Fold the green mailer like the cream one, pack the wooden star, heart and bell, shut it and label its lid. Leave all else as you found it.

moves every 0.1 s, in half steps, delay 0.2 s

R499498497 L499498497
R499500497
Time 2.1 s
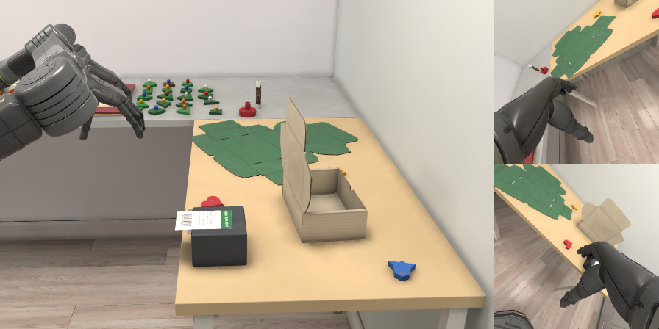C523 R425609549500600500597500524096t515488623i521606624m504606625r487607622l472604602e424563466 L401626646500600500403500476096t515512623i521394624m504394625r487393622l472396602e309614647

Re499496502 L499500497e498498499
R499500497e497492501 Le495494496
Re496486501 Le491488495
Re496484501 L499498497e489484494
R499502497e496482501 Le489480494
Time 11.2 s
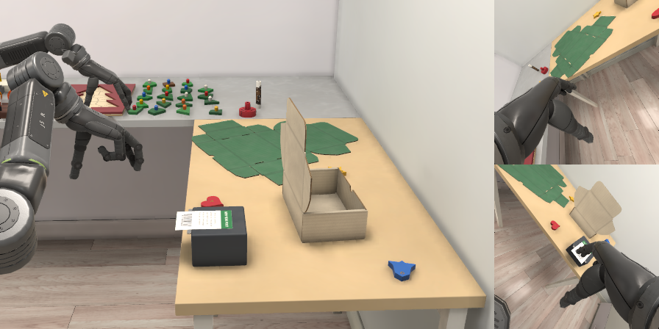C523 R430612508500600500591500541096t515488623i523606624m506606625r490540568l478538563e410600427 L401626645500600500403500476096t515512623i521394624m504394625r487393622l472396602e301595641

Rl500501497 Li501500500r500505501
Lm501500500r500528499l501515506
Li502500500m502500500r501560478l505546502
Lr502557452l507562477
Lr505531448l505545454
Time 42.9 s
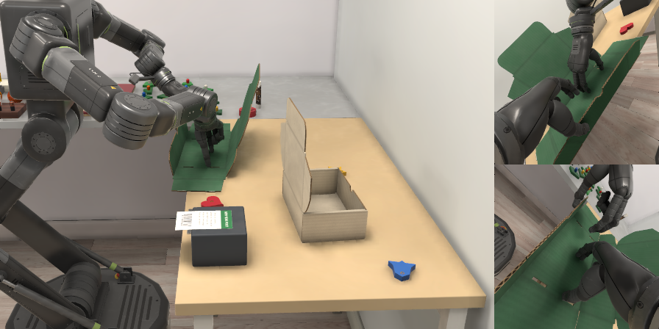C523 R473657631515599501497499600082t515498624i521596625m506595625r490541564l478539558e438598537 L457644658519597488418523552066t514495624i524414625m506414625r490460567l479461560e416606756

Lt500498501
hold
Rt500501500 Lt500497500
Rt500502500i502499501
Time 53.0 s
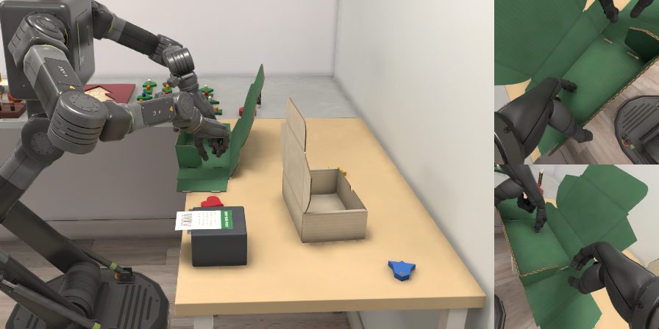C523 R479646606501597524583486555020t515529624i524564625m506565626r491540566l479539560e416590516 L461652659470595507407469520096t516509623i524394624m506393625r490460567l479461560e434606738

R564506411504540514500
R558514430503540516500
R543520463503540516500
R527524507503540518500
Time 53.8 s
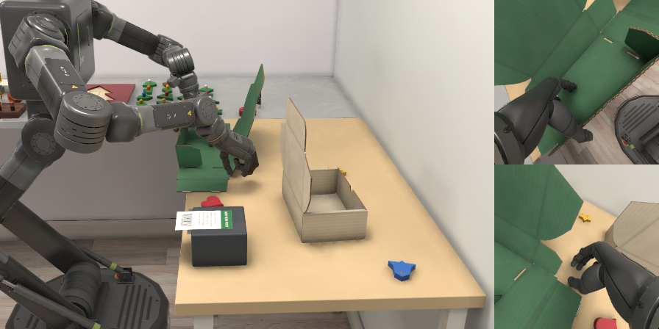C523 R493652595494596529600505506021t515529624i524565625m506565626r491540566l479539560e421594520 L461652659470595507407469520096t516509623i524394624m506393625r490460567l479461560e434606738

R459502529500506500500
R448492504499502489500e475496481
R447488502499500483500 Lm501496500
R446484512498498480500i499499500
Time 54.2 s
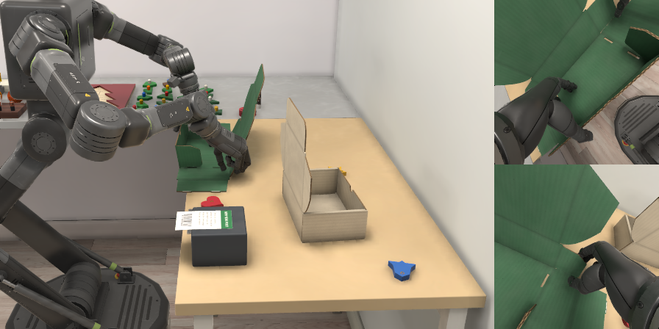C523 R487654604496596529600505499021t515529624i524566625m506565626r491540566l479539560e422598523 L461652659470595507407469520096t516509623i524394624m507394625r490460567l479461560e434606738

R452484526499498479500i499497500
R462484538499500477500 Lm501496501
R476486549502500475500i499496499
R489490553500500475500
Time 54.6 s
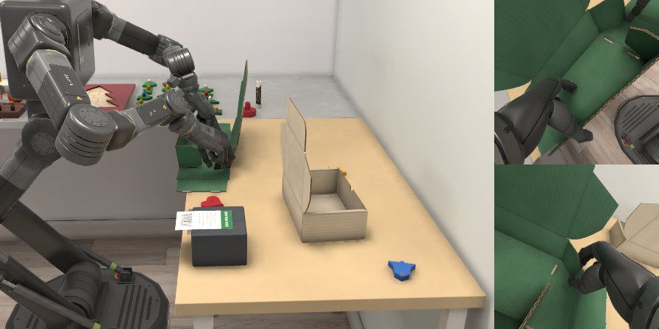C523 R479651606508596528600492499022t515529624i524567626m506565626r491540566l479539560e418599521 L461652659469595507407469520096t516509623i524394624m507393625r490460567l479461560e434606738

R499494556500500473500i500497499 L494516504
R508500555500500473500
R514504553500500475500
R523510547500500475500
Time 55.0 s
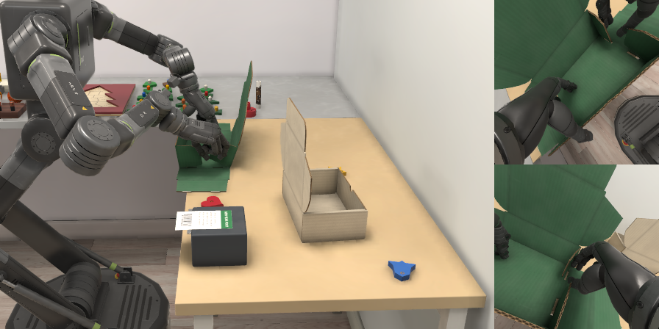C523 R478650617526592529596473499020t515529625i523563625m506565626r491540566l479539560e419609527 L461652659470595507407469520096t516509623i524394624m506393625r490460567l479461560e434606738

R528512543500500475500i501501501e511534539
R531518535499498477500i501502501 Lt499499500
R522508522499498483500
R502486494500500500500i500503500 Lt499499500
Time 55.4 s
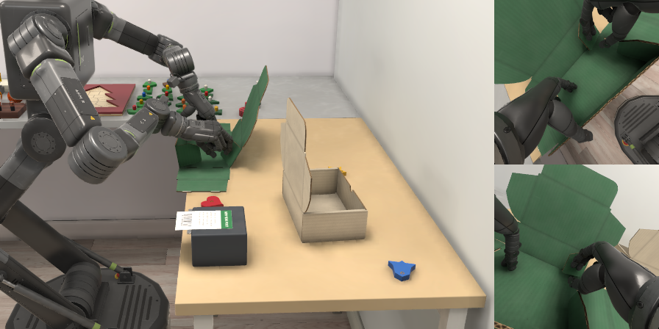C523 R483651625541587529591458499020t515529625i524562625m506565626r491540566l479539560e421616535 L461652659470595507407469520096t516509623i524394624m507393625r490460567l479461560e434606738

R489460469501502517500
R493444451500500527500 Lm500496500
R500446454497496528500t500496500i500506501m500504500
R504458468489484522500t500495500i500507500m500505500
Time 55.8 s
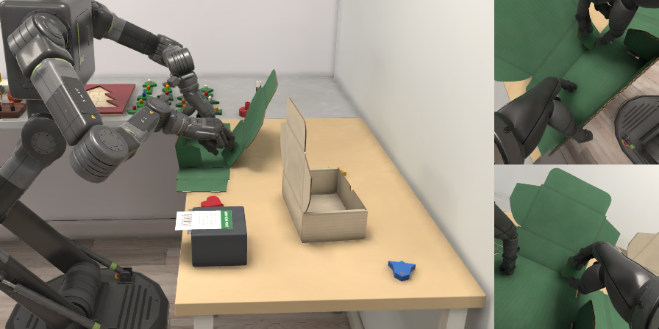C523 R482646621535589529593463499021t515529625i524565625m506565626r491540566l479539560e421612531 L461652659470595507407469520096t516509623i524394624m507393625r490460567l479461560e434606738

R503470484482474515500i500504500
R507478492477468512500
R510482495477468512500
R515484492477468512500e526448492 Lm501497501
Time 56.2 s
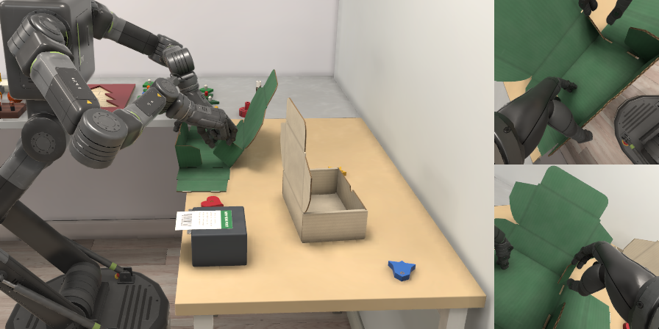C523 R482640617521595524596475515031t515524625i524570625m506569626r491540566l479539560e424601526 L461652659470595507407469520096t515509623i524394624m506393625r490460567l479461560e434606738

R517486493480468510500e525450495
R520486492478468510500
R521488492478466510500
R525490495478466510500
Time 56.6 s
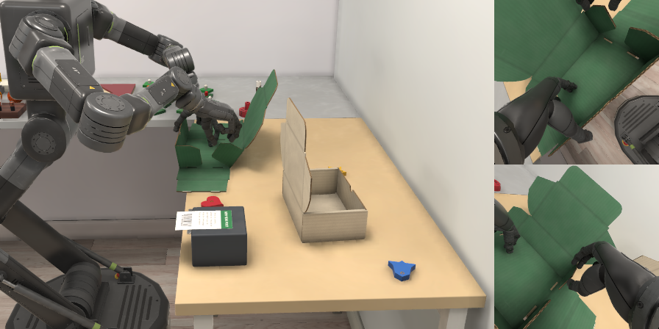C523 R484637614511599513591485538031t515524625i524570625m506569626r491540566l479539560e429592525 L461652659470595507407469520096t515509622i524394624m506394625r490460567l479461560e434606738

R525494495482472509500
R515496499489484507500
R506498500495494503500
hold
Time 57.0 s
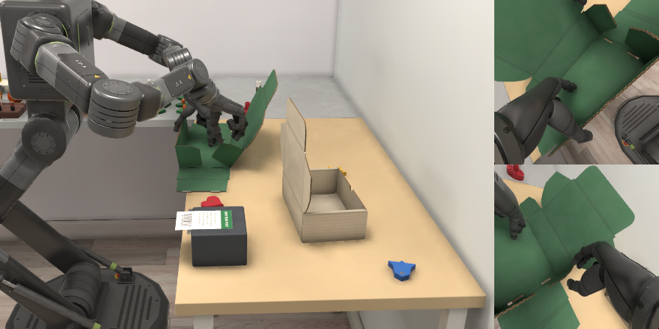C523 R488636613504600503584495554031t515524625i524570625m506569626r491540566l479539560e432587526 L461652659470595507407469520096t515509622i524394624m506394625r490460567l479461560e434606738

hold
hold
Lt500499500
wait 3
R500498500
hold
hold
R499500502
R501506498499492502500 Lm501496500
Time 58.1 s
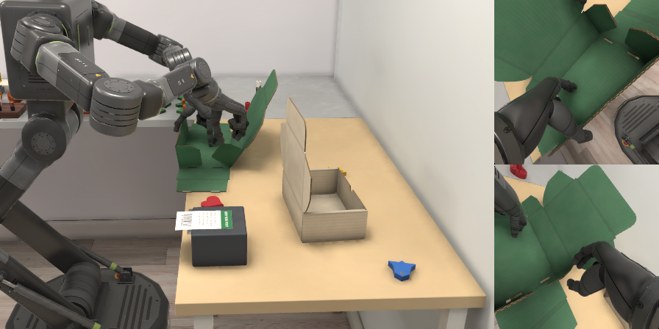C523 R488636613504600502583496555031t515524625i524570625m506569626r491540566l479539560e433587527 L461652659470595507407469520096t516509622i524394624m506394625r490460567l479461560e434606738

R504520495496476507500
R499524491497472503500
R482520496504482495500
R466514500510494489500
R460510502513500485500
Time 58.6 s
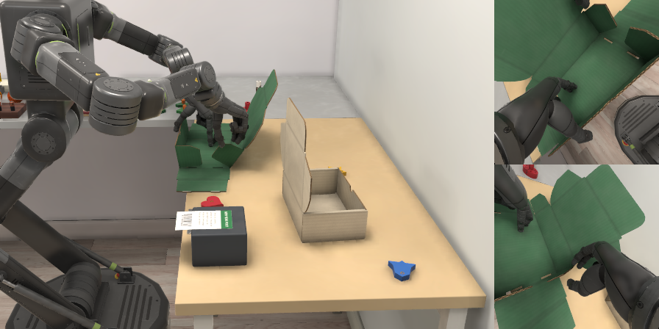C523 R488639612501600501577499564031t515524625i524570625m506569626r491540566l479539560e433586526 L461652659470595507407469520096t516509622i524394624m506394625r490460567l479461560e434606738

R462512500514500483500
R465516499514500483500m501501500
R466518500515500486500 Lm500496501
R468520500515500486500i500499500
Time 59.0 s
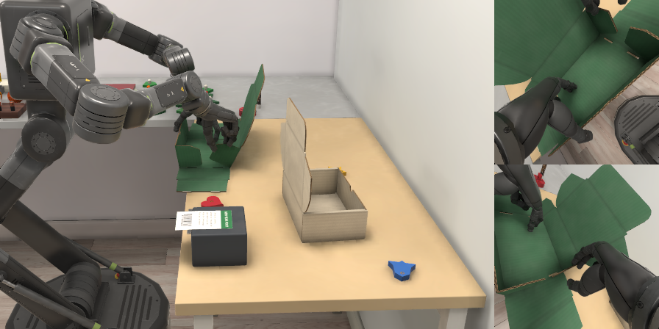C523 R481641612512599509574485565031t515524625i524570625m506569625r491540566l479539560e423590520 L461652659470595507407469520096t516509622i524394624m506393625r490460567l479461560e434606738

R475522500512500489500
R485520501m501502501
R497514503
Ri499498500m500504501
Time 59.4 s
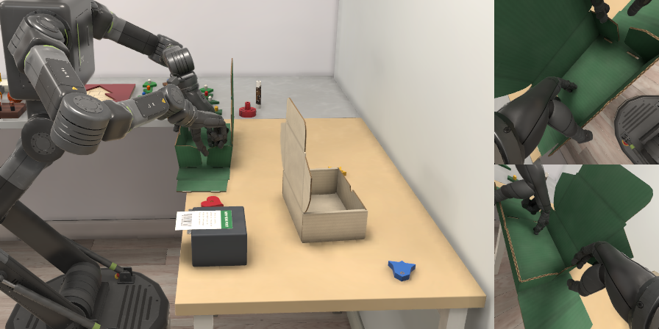C523 R476644612520596517572473564031t515524625i524571626m506568625r491540566l479539560e417593517 L461652659470595507407469520096t516509622i524394624m506393625r490460567l479461560e434606738

hold
Lm501497500
Ri499497499m500505502
Rm501506502
hold
Ri499497499m501507503 Lm501498501
hold
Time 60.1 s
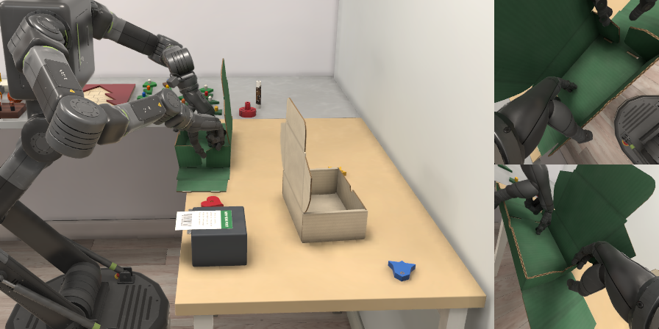C523 R475645612521596519572472563031t515524625i524571625m506568624r491540566l479539560e416593517 L461652659470595507407469520096t516509622i524394624m506393625r490460567l479461560e434606738

hold
R491500501i498496500m500508503
R479494501
R470484503i498495499 Lm501498501
R468470502i499494499m501506501
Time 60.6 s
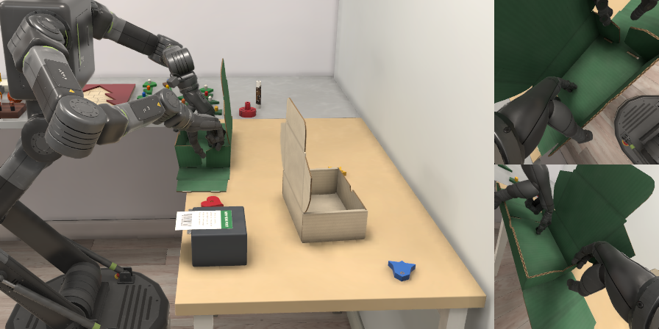C523 R474645612521596518572472563032t515524625i524572626m506570626r491540566l479539560e416593517 L461652659470595507407469520096t516509622i524394624m506393625r490460567l479461560e434606738

R475458494i500498500m501502500
R485452489i501502500m500496498
R495464490i501503500m500494498
R499484496
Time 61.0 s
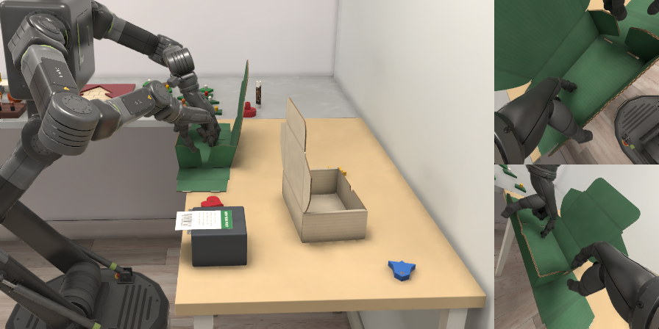C523 R468639611520596518572473563033t515524625i522567625m507576627r491540566l479539560e413591515 L461652659470595507407469520096t516509622i524394624m506393625r490460567l479461560e434606738

hold
hold
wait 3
R504500501
hold
